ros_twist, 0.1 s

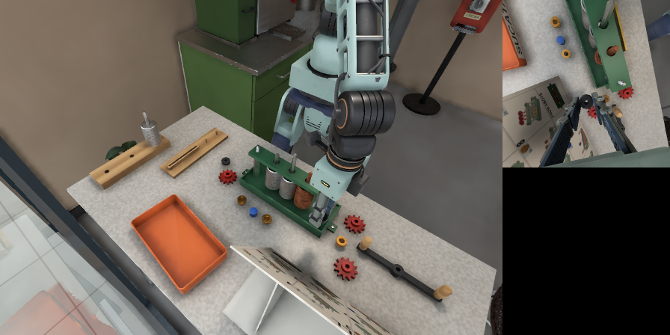R 490 223 151, 0 0 -100, -99 13 0, 28. Base. Camera 857 280 671, -55 -38 -75, -60 80 2

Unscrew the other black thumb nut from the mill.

twist: {linear: {x: 0.073, y: 0.007, z: -0.138}, angular: {x: 0.05, y: -0.01, z: -1.99}}
gripper: {position: 0.018}
cmd_vel: {linear: {x: 0.000, y: 0.000}, angular: {z: 0.00}}
